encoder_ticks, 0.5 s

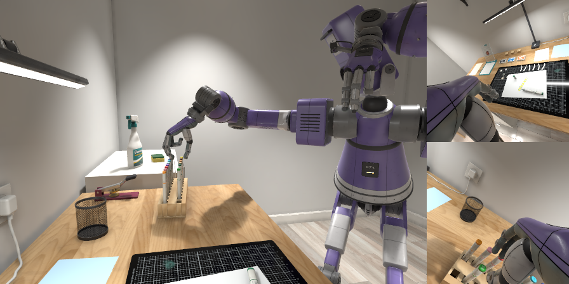R joints -55 91 106 101 61 -87 59, 478 -545 201, 0 0 -100, 64 -77 0, 30, tips 15 24 124, 24 70 126, 6 69 125, -10 40 67. L joints 157 18 -75 105 89 -104 87, 445 -31 365, 0 0 -100, -100 0 0, 96, tips 15 12 123, 24 -105 124, 6 -106 125, -10 -40 66. Torso joints 283. Camera 1106 33 361, -82 -56 -13, -57 82 0
1423,3081,3253,3197,2739,1059,2719,30,15,24,124,24,70,126,6,69,125,-10,40,67,3835,2251,1194,3248,3056,862,3037,96,15,12,123,24,-105,124,6,-106,125,-10,-40,66,283

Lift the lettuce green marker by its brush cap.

1390,3074,3190,3215,2714,1136,2777,31,15,24,124,24,70,126,6,70,125,-10,40,66,3835,2250,1194,3248,3056,862,3037,96,15,12,123,24,-106,124,5,-106,125,-10,-40,66,283
